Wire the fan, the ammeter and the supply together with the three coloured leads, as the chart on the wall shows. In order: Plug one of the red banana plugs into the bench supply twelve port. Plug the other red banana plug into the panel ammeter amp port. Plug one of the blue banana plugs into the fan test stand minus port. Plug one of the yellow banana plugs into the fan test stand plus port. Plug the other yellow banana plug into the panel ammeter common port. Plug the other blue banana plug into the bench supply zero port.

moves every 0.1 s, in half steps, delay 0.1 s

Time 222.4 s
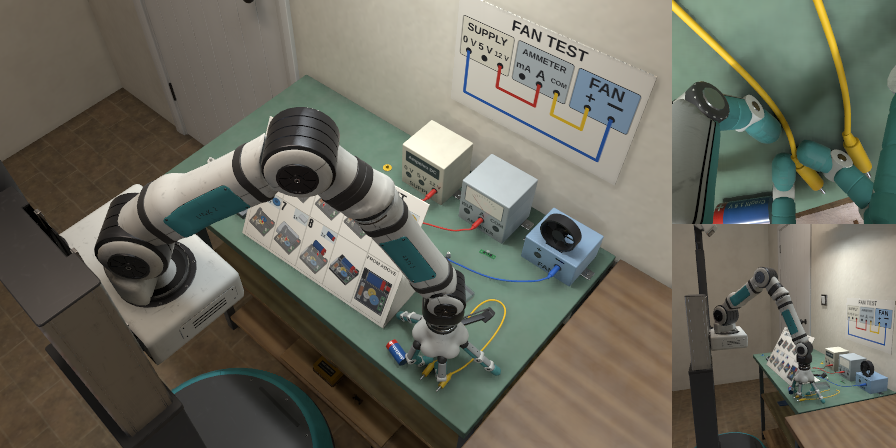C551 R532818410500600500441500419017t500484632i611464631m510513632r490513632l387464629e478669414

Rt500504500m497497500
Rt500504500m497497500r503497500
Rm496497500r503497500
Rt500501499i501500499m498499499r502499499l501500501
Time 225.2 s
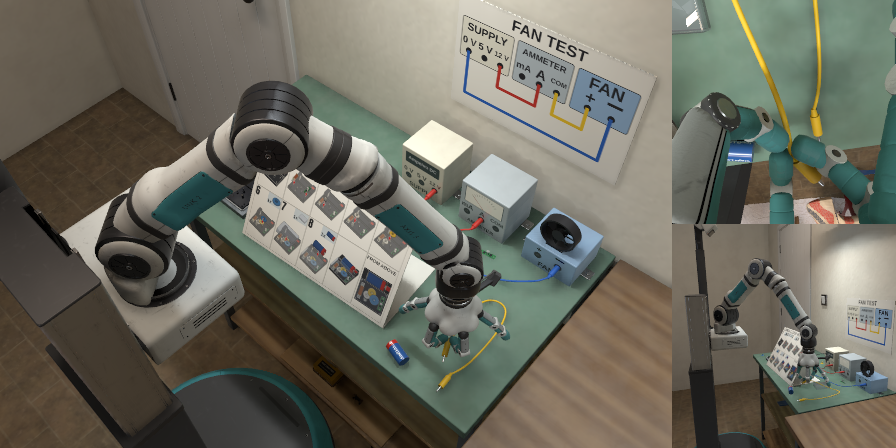C551 R539794410499600499479499402007t500492631i601468639m509509633r491509633l399467639e468657415

R542434512497432499500i499500501r504498498l501500501
R545436517497430499500t500501499i497500502m496498498l503501502
R548440523500430500500t500502499i496501502l504501502
R551446528500430500500m495498497
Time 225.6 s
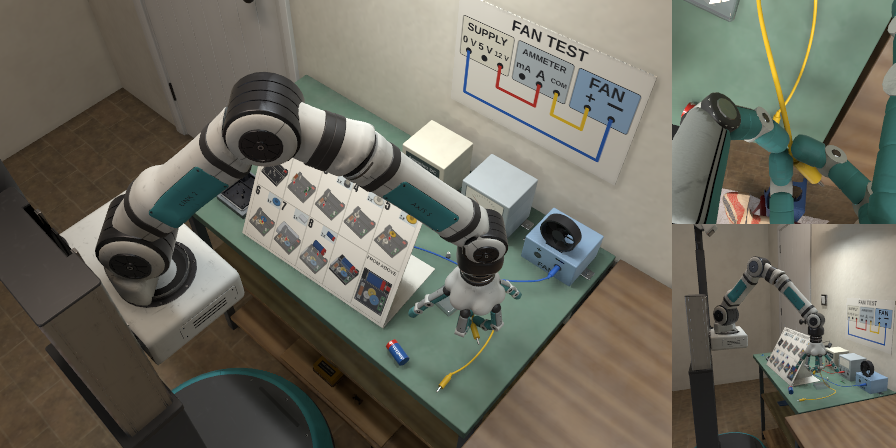C551 R549780413500600498530498404006t500492631i600468640m510508633r491508633l401468640e467656417

R551454532499430498500i497501502l504501502
R549464538499430498500i497501502
R549474542499430498500i498501501
R546488546499430498500i499500500m496499498l499500500
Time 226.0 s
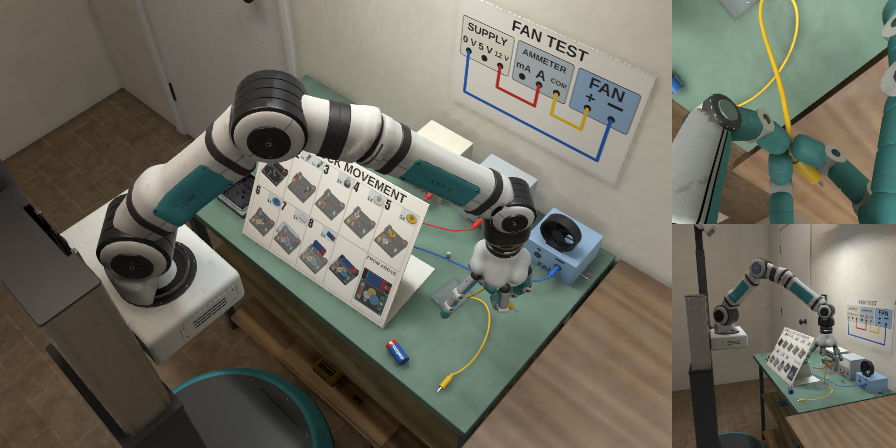C551 R561771422502600498577497437005t500493631i595469642m509508633r491508633l405469642e470659421

R542500550499430498500t500500499i502499499l498500499
R536512551499430498500t500499500i504499498l497499498
R532524553501430497500i504499498l497499498
R528538553501430497500t500501500
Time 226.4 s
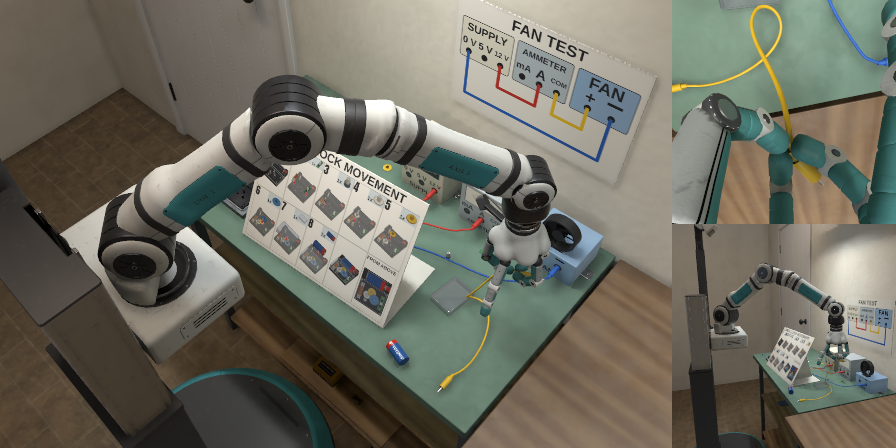C551 R569773432504600499597496477005t500492631i597468641m510508633r491508633l403468641e476666425

R524548551501430497500i499500500m495499498r504498498l501500500
R520556548501432497500i498501501l503501502
R516560544501432497500i497501502l503501502
R512562536503436496500r504499498
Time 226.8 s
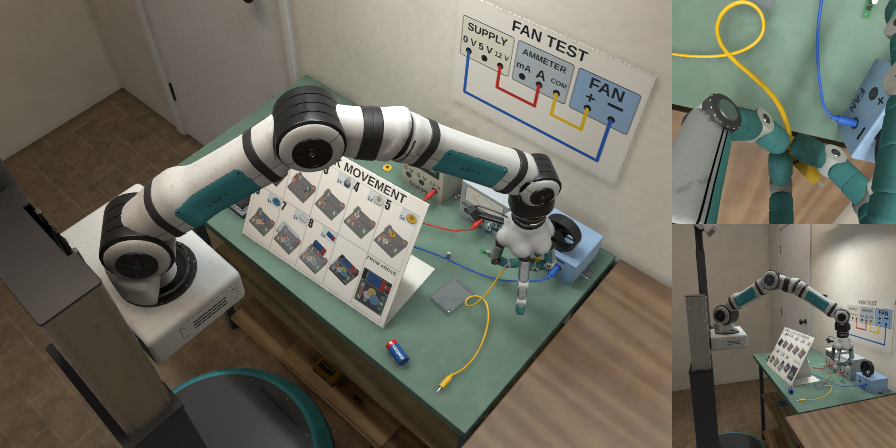C551 R574784443505600501596495528005t500492631i597469641m510508633r491507633l403469641e482676430

R510562528502444495500i501500500m496499498l499500499
R508562523502454495500t500500501i503499498m496500498r504500499l496499498
R508560520504462495500i505498496r503500499l494498496
R506556515504470495500t500499500i506498495m496500499l493498496
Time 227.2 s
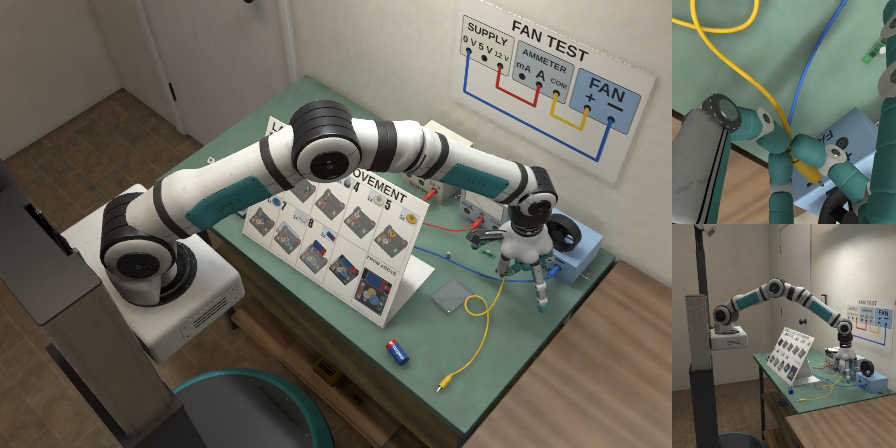C551 R577798449506600505577492563005t500493632i598468641m510508633r491508633l402468640e486686432

R506548511504480495500t500499500i507498495l494498496
R505540509504490495500i506498496l495498496
R504530507504496495500i505498496r503500499l496498497
R504520507i504499497l496499497
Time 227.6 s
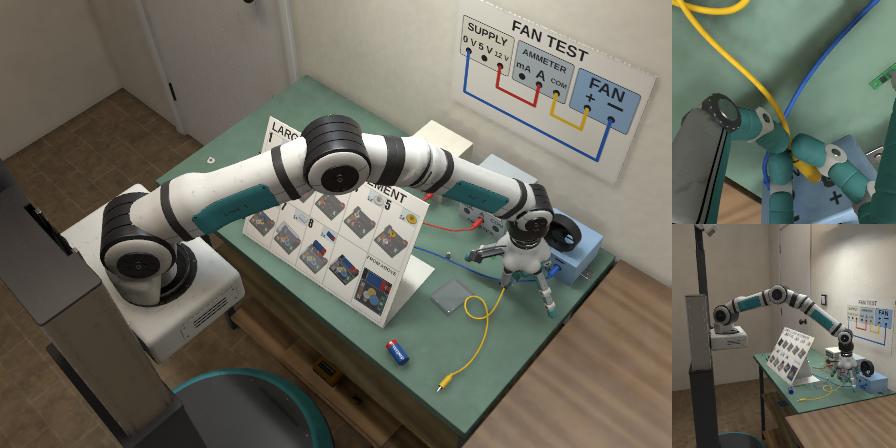C551 R579808452507599509568488572006t500492631i606466635m510508634r491508633l395466636e488692432

R504514507501500497500l497499497
R503508505501500497500i502499498l497499497
Rt500499501i502499499
hold
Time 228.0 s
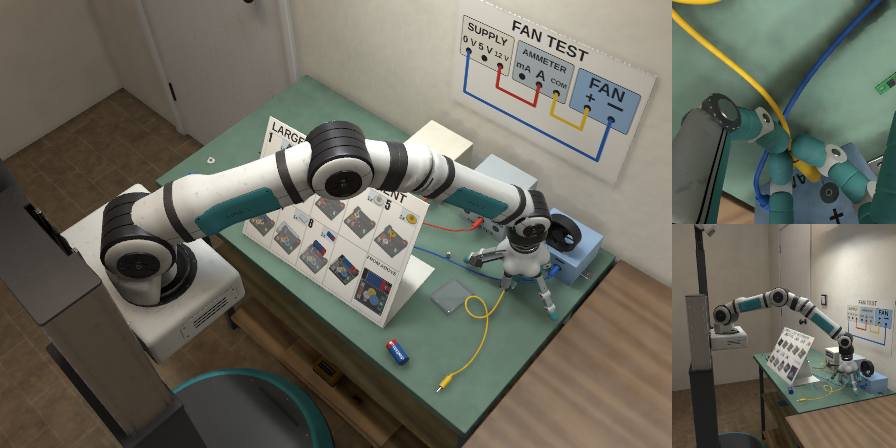C551 R580811453509599510568487572006t500492631i609465633m510508634r491508633l393465634e489694433

hold
R502496504501500502500
R505494504501500506500
R508492507500500509500i501500499
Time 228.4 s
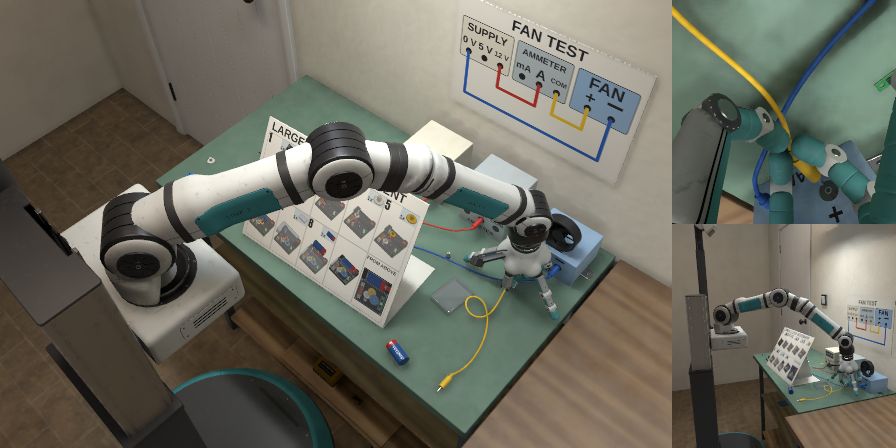C551 R580811454507599510568488572006t500492631i610464632m510508634r491508633l392465634e489696433

R508492507500498509500l496499496
R506494508499498507500
R505496506501500502500
R503496505503500496500
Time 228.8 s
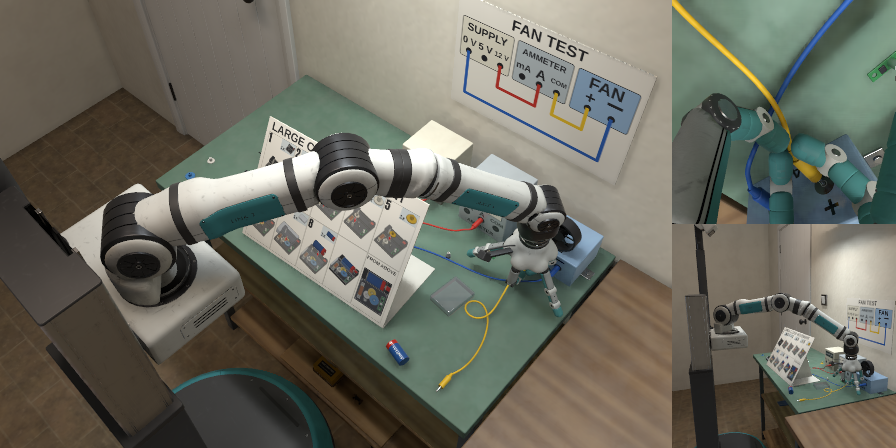C551 R582810455502599510568491573006t500492632i611464631m510508634r491508633l392465634e491702433

R503494505507500492500
R503494505511502490500
R503494505514502488500
R505496506514500488500
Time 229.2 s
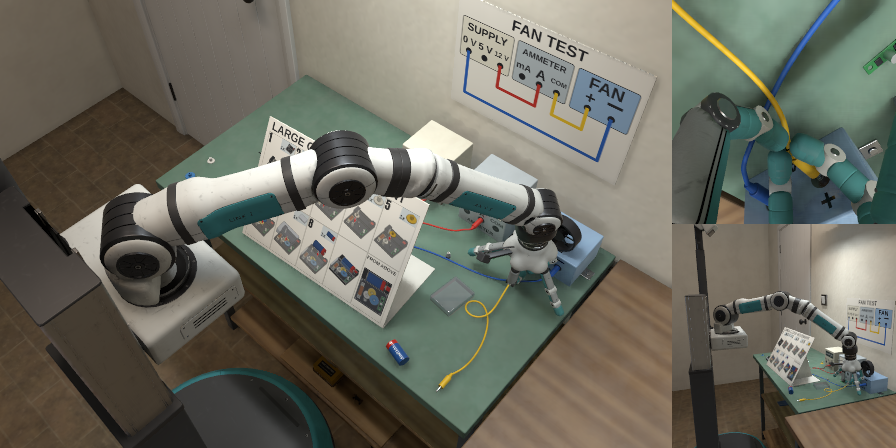C551 R583810456508598517568482571005t500491632i611464631m509507633r491507633l392465634e490697432

R506496508511500487500
R506496508510502488500
R505496506509502491500t500500499i502499498m497502500r503501500l495498495
hold
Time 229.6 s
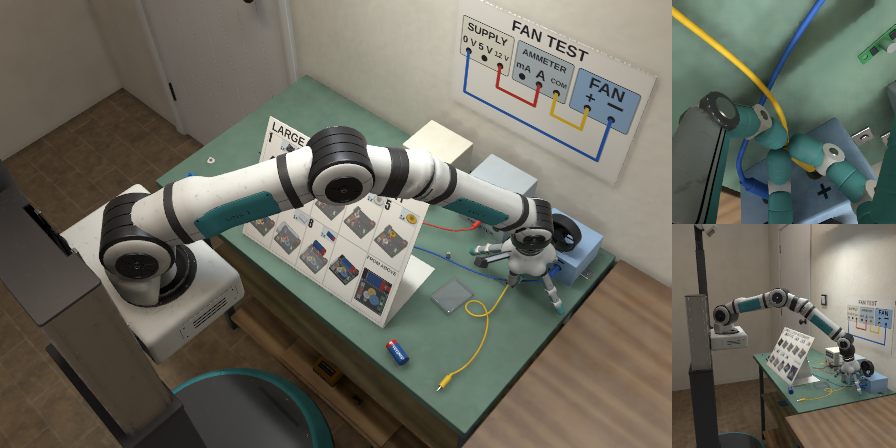C551 R584810457515596524567472569005t500489633i611464630m509505632r491506632l392465634e489694430

Rm497503501r503502501
Rr504503500
Rt500502499l498499498
Rt500501500m495503501l496499496
R503496505503500496500m493499502
R503496505504500495500r503503500
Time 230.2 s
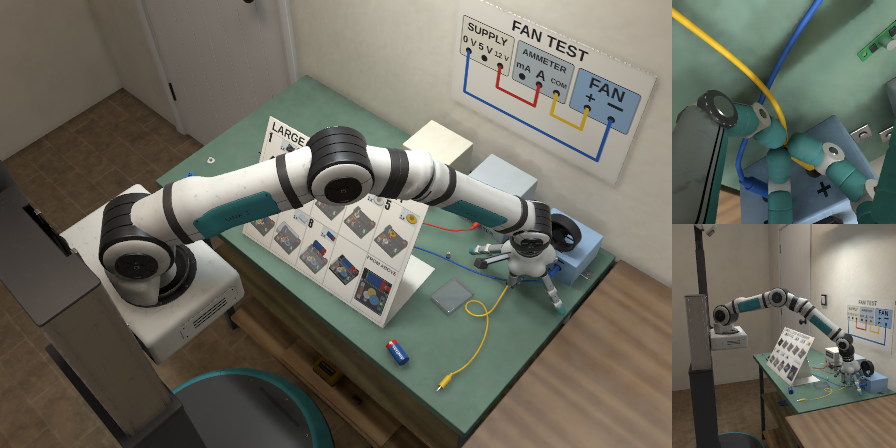C551 R584810457516595525566471569005t500488633i613463629m509504632r491505632l392465633e489694430

R505496506505500493500t500501499m493498502
R508496507505500493500m492498500r504503500
R510494511504500495500m493498500
R512496514t500506496i499500501m494501498r507501499
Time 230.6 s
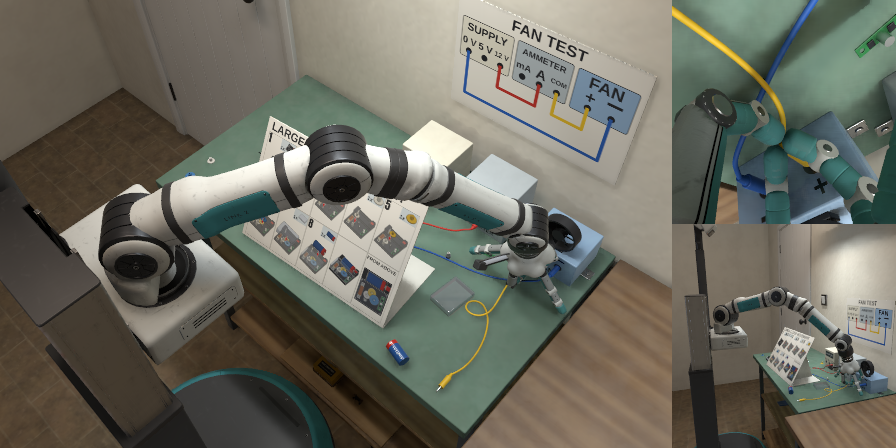C551 R585809458520594529565466568006t500486635i613463629m507499634r489504632l392465633e489693429

R515496515t500513490i495502504m490498492r510497494l498499498
R515494517t500519484i494502505m487494488r514493490l501500501
R516492519t500520483i494502505m486494487r514493489l504501503
R519492519t500520483i494502505l505502504
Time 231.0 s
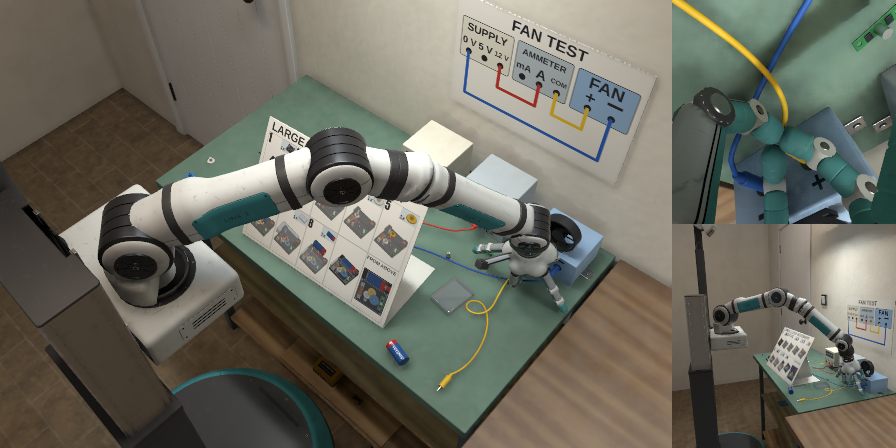C551 R586809459519594529565466568006t500486634i608465633m507496632r489501630l393465634e489695430

Ri494502505l505502504
Ri494502504l506502504
Ri494502504
Ri494502504
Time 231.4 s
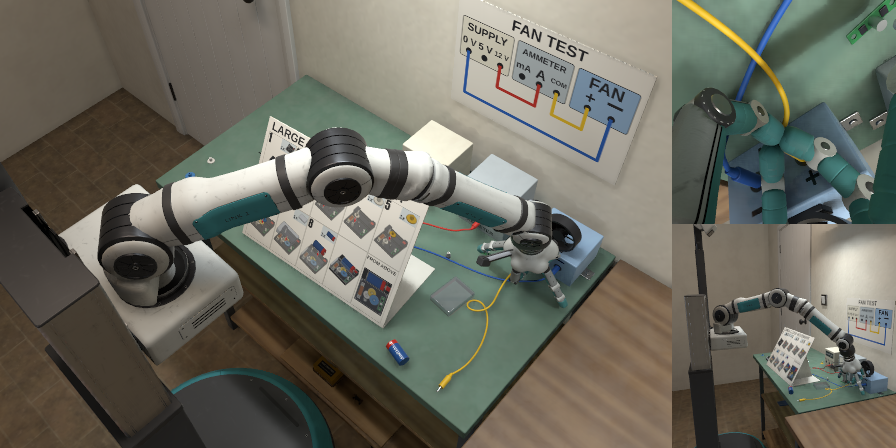C551 R586809460519594529565466568005t500487634i601467638m507497632r490499630l400468640e490695430

Ri493502504l504501503
R509498509i493502504l505502503
R505500504i494502503l503501502
R499500498i495502503l499500499
